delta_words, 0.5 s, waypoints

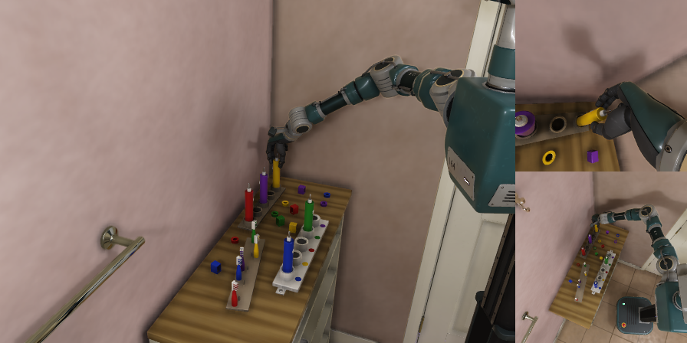R 76 718 1456, 0 100 0, -56 0 83, 30, tips 15 24 125, 24 69 126, 6 69 125, -10 40 66, -21 39 59. Base. Camera 1703, 0 46 89, 100 -1 0

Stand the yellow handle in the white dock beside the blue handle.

R right 0 close 24t500505500i500492499m500495499r500500499l500500500 B500500500
